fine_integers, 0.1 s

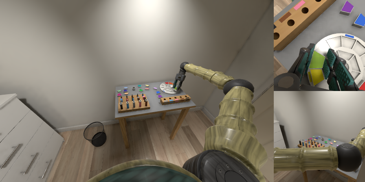R 664 -787 67, -18 35 -92, 97 23 -10, 34. Camera 128 -66 668, 71 -33 -63, -43 -90 -2
66427,-78736,6662,-17377,-21463,-2365,3366

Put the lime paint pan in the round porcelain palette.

66389,-78506,6600,-17370,-21481,-2369,2572
